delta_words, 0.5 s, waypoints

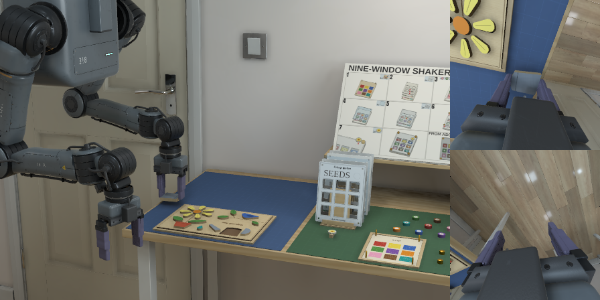R -252 656 1534, 0 100 0, -65 0 -76, 94. L -169 688 2027, 0 100 0, -95 0 32, 55. Base. Camera 720, 0 26 97, 100 0 0

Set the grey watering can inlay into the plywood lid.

R right 0 tipaway 0 L right 42 up 19 near 59 ccw 20 close 10 B500500500
